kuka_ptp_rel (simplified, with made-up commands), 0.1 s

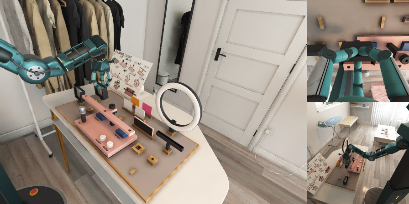R joints -61 38 74 33 -89 123, 295 500 199, 5 4 -100, 55 -83 0, 11, tips 0 -9 149, 8 5 150, -19 11 152. Torso joints 771. Base. Camera 739 -209 595, -18 84 -51, 96 27 11

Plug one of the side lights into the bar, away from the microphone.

PTP_REL {A1 2.19, A2 1.29, A3 -0.50, A4 0.36, A5 -1.22, A6 -1.65}
GRIP(0.0)
